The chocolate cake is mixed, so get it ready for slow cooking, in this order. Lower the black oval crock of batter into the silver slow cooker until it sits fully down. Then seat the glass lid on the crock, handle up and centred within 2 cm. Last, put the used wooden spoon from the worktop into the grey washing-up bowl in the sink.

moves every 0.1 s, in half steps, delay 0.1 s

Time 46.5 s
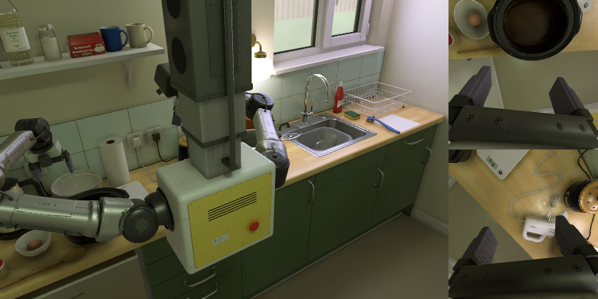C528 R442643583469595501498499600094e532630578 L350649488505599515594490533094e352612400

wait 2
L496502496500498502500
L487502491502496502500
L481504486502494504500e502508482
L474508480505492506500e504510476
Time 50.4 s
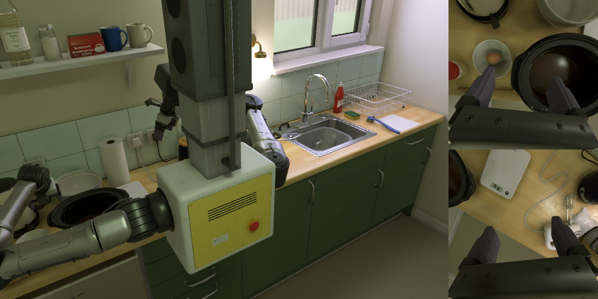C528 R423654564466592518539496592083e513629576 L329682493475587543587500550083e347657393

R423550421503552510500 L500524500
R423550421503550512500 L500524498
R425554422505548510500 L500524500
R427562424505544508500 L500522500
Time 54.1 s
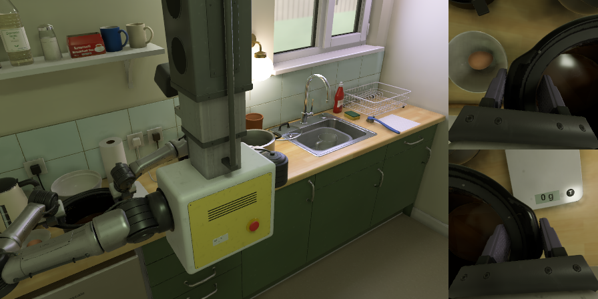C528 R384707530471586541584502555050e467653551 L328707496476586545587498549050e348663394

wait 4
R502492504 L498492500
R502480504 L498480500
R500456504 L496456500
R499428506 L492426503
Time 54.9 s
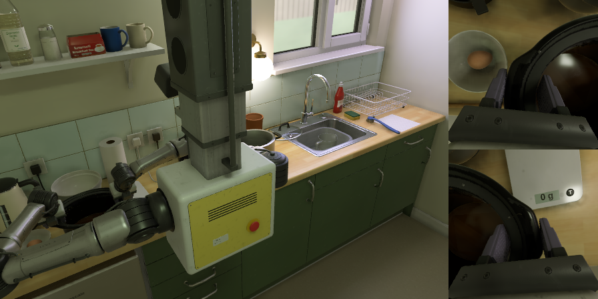C528 R385704530471587540583502555050e468652552 L329705495478587544587497549050e348663394

R501408510 L496396504
R511392511 L507390507
R526394520e517434511 L522396518
R537404533e530440519 L533408531
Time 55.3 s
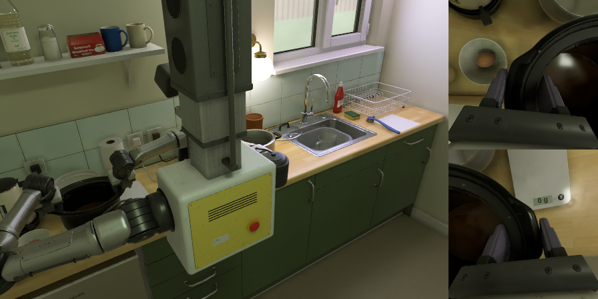C528 R387687531471587541583502556049e471640555 L330687497478587544587498549049e346661398

R552418546e547450532 L548418544
R565430554e560458539 L561430553
R574444562e570464542 L570442560
R580456565e576472541 L574454564
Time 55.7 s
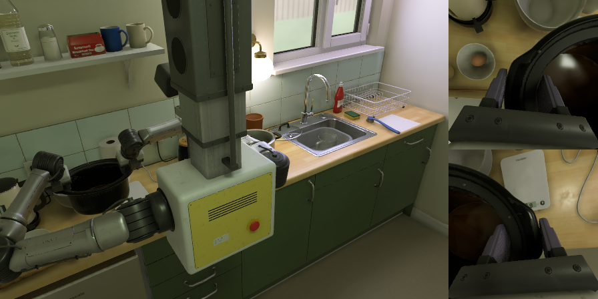C528 R399672541471587541583502555049e485633564 L342672506477587544587498549049e343667415

R582460565e580476539 L578458563
R582460563502510496500e581478533 L576460564e502490608
R578462563e581480527 L574462564498494504500e500462594
R576464560e578482521 L570462560e504442586
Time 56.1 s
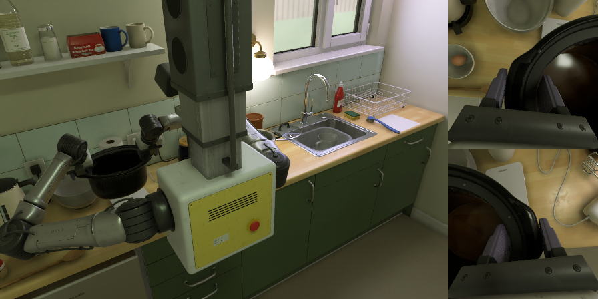C528 R419664556471587540584502555049e505630573 L362665522478587544587498548049e343665437

R565466552504510498500e568484516 L561464551e505446574
R552472542e551486510 L548470542e505454560
R535478529e532488503 L531478527e508462539
R522484518e516488501 L518482517e502472528
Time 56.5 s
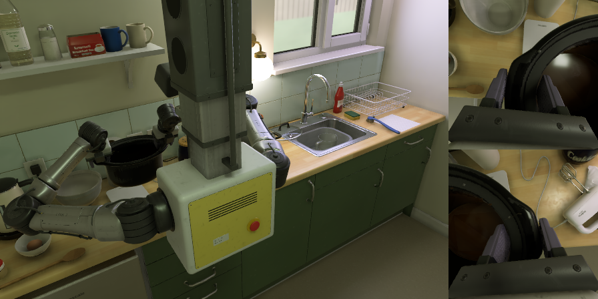C528 R430660564471587541584502555049e519629577 L373660531478587544588498548049e344656449

R509488509504512496500e502488498 Le503482516
Re492490497 L498490502
L496492500
hold
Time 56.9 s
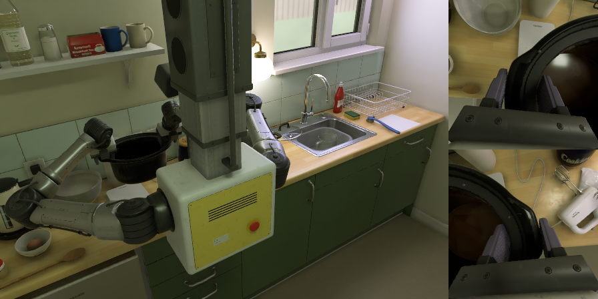C528 R432660566471586541584502554049e520629577 L374660532478587544588498548049e344655450

hold
hold
R498490504
R499490506
hold
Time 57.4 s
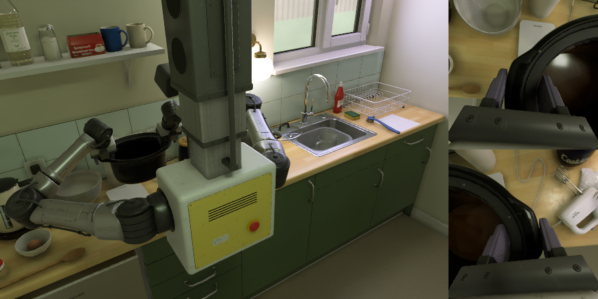C528 R431660566471587541584502554049e520629577 L374660532478587545587498548049e344655450

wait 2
B500499500
B500494500
B500487500
B500480500
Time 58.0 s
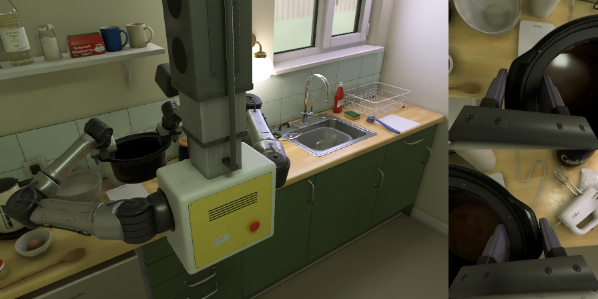C528 R432660567471587541584502554049e522629578 L375660533477587544587498548049e346655451

B500473500
B500466500
B500460500
B500454500
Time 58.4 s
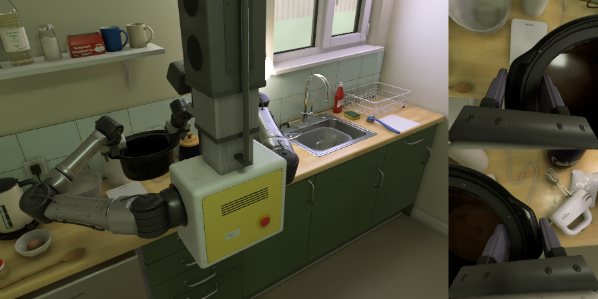C528 R443660573471587541584502554049e534629586 L386660539477587544587498548049e358655459

B500449500
B500445501
B501440501
B501436500
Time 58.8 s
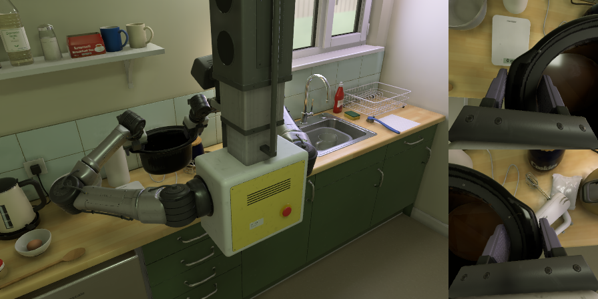C528 R463660585471587541584502555049e554629598 L406660551477587544587498549049e379655471

R501490506 B500433500
B499431500
B500430500
B501429500
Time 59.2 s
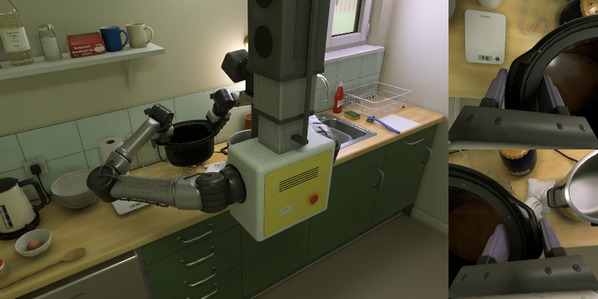C528 R491660602471587541584502555049e580629613 L435660568477587544587498549049e404655486

B500428501
B500428501
B500429500
B500431500
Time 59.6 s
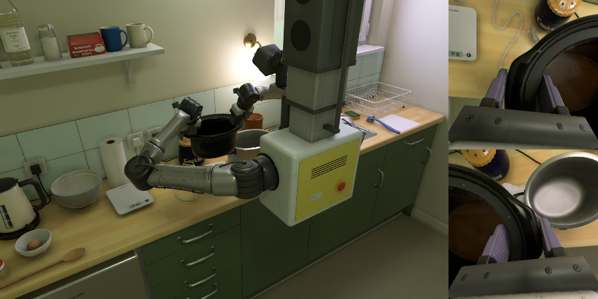C528 R518660619471587541584502555049e607629630 L461660585477587544587498549049e431655503

B500434500
B500437500
B500441500
B500445500
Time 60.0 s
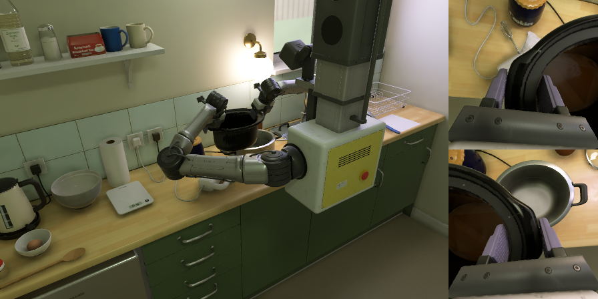C528 R539660632471587541584502555049e630629644 L482660597477587544587498549049e455655517

B500450500
B500455501
B500462501
B500468500
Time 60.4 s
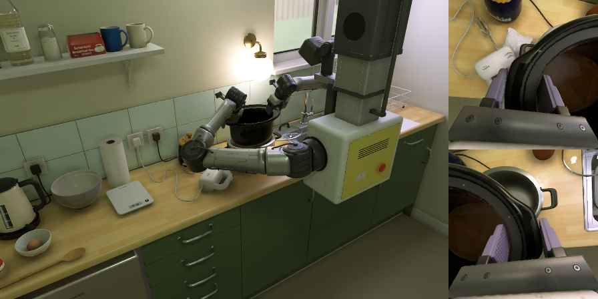C528 R557660643471587541584502555049e647629655 L500660608477587544587498549049e472655527

B500474500
B500481500
B500488500
B500495500
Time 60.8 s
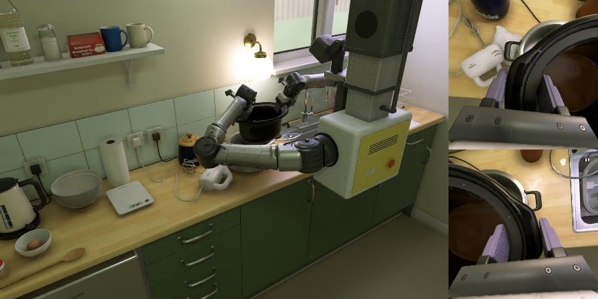C528 R566660648471587541584502555049e655629659 L510660614477587544587498549049e480655532

hold
hold
R493490509502502500500 L493490507500500500500
R488492519 L487490517
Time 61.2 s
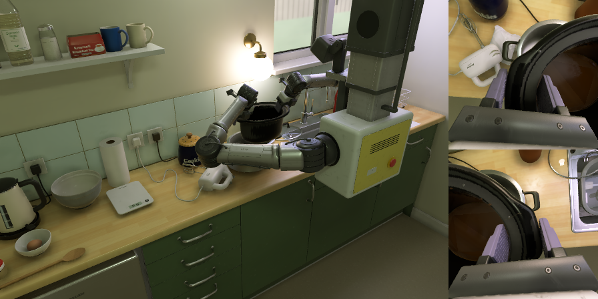C528 R566660649471586541583502555049e655629659 L509660614478587545587497549049e480655532

R477492532 L477492532
R466494547502502498500 L466492545
R457496556 L459496554500498502500
R457502558 L457500556
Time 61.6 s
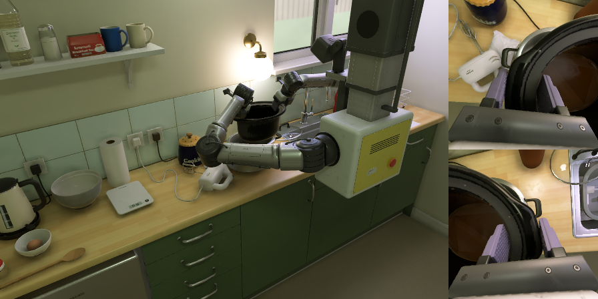C528 R560660656470587540583503555049e651631659 L504660622478587544587497549049e481656536

R466520545502502498500 L466518543
R479540530 L478538528
R491558513 L491556511
R496566504 L496564504
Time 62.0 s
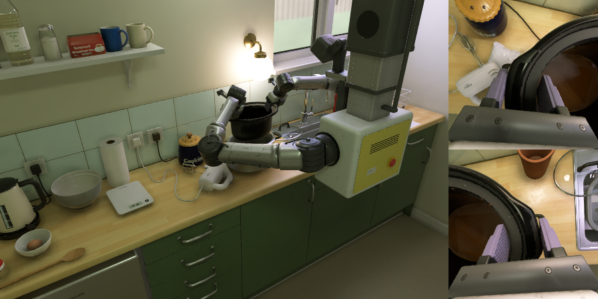C528 R554668665470586541583503556049e648637659 L497668630478586545587497550049e482660538

R500568500 L500568500
R500568500 L500568500
R500568500e500534502 L500566500
R500564500e496532500 L500562500
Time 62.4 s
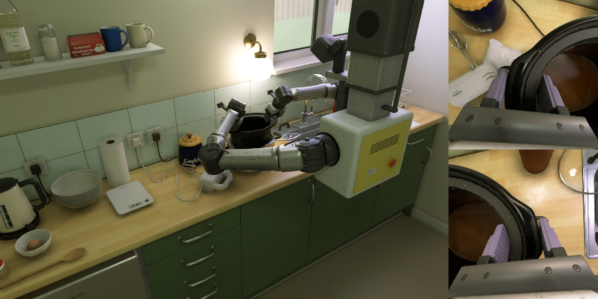C528 R554685665470586541583503555049e648646660 L497685630478586545587497549049e482668534

R500550502e498520500 L500550500
R500536502e496512500 L500536500
R498522502 L498522500
R498518502 L498518500
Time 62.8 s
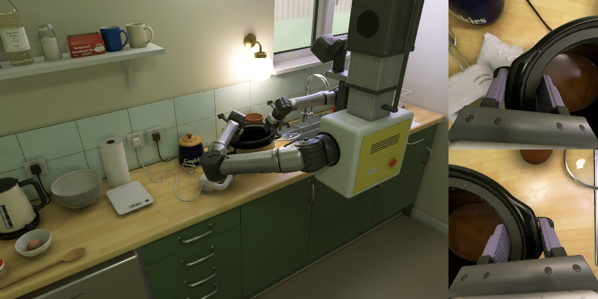C528 R554697665470586540583503555049e648652660 L497697630478587545587497550049e483674533

R498512502 L500512500
R500508502502502496500 L500508502498500502490
R500500502 L498500502
R498496502
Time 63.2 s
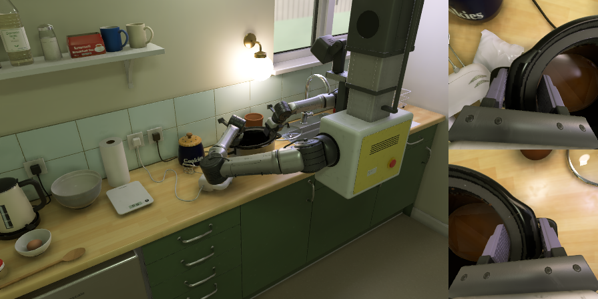C528 R554701665470586540583503555049e648653660 L497702630478587545587496550049e483675532

hold
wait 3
R498504502502500498519 L498504502498500502519
hold
hold
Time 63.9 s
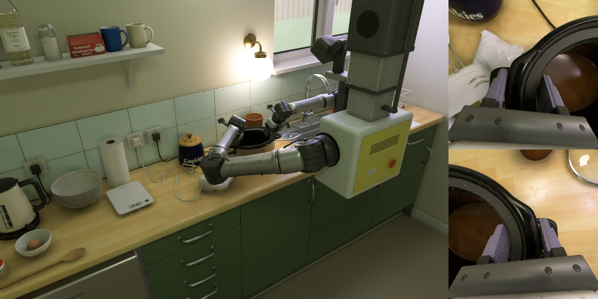C528 R554702665469586541583503556049e648654660 L497702630477586545587497550048e483675532

hold
hold
hold
hold
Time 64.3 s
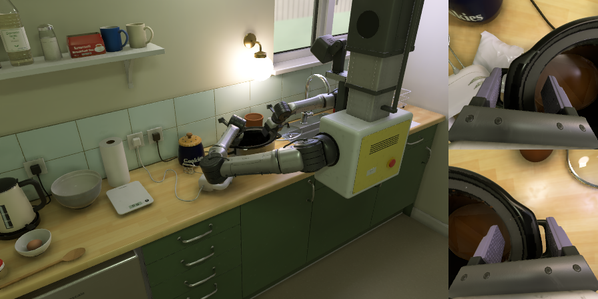C528 R553701665471586541583502556068e647653660 L497701630477586545587497550067e483675533

hold
R502500498 L498498498
R502494498 L498484496e498486502
R500480498 L500460496e494472501
R500462500 L501434494500498500500e492464503
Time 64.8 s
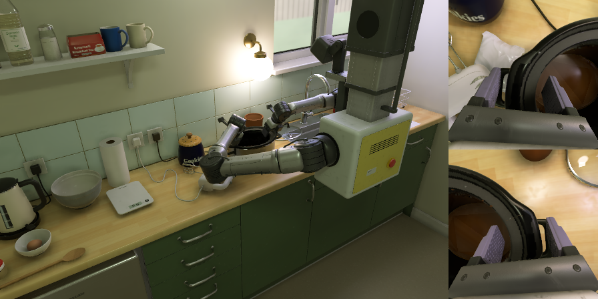C528 R554701665471586541583501556068e647652660 L497699630477587544587498550067e483672533

R502450500 L494424478500494502470e492468497
R506440499500496498500 L480434456500486502500e488472475
R511442507502490496472 L464458429500476502500e483476447
R518450519505482493500 L449482406500466502500
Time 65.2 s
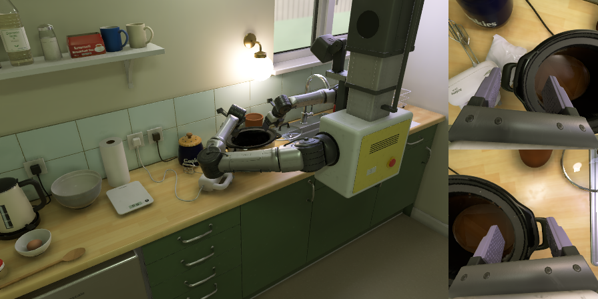C528 R554689665471586541582501557068e649645660 L494684623473586543583498556067e480666527

R525466530509474489500 L442500391498462502500
R531482537513466487500 L440506387498460502500
R536494547517460484500 L438506387500458504500
R541500551517456482500 L438508387500458504500
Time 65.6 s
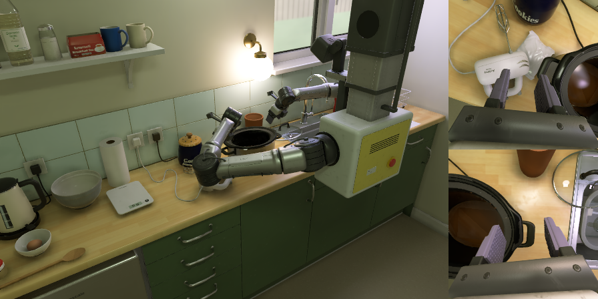C528 R561683674469585541564487576049e657642662 L480684597458585532560500580037e478663505

R541506555516454480500 L436514387498458504500
R539510557516454480500 L432518390498458502500
R537514559517456482500 L430522394500458502500
R538520563517456482500 L427528398500458504500
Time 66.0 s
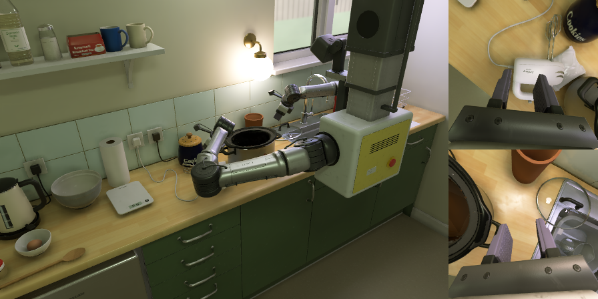C528 R569684684467585541536472589040e667642663 L468687575450584518536501593037e480658484

R536530567517456482500 L425534400498458504500
R532534567515458483500 L423540404498458504500
R528540568515462485500e514512501 L422544411500458504500
R526544568515464487500 L422550415500458504500
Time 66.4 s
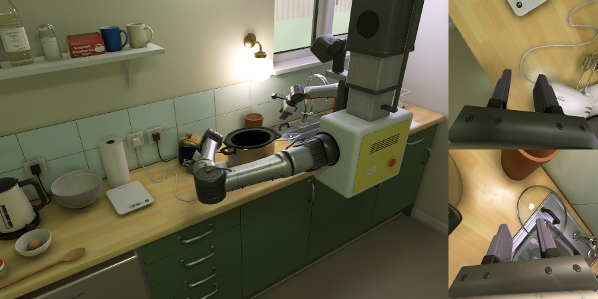C528 R577692700465585540499457590040e672645663 L449696552444583499501502600037e484653471

R524546566513466487500 L420556419500458504500
R522546564511468487500 L419560423498458504500
R520546563511468487500 L417562425498460504500
R521546560513470487500 L419562429500460504500
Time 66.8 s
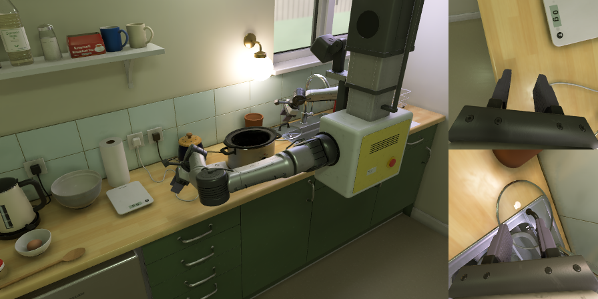C528 R581701713463585538476452584040e672650663 L433707536444581483473502596037e485654469

R519540555511474489500 L424560431500462504500
R516532545509478491500 L430554438500466502500
R511522533507484493500 L446542453500472502500
R508516521504490496500 L465528469500482502500
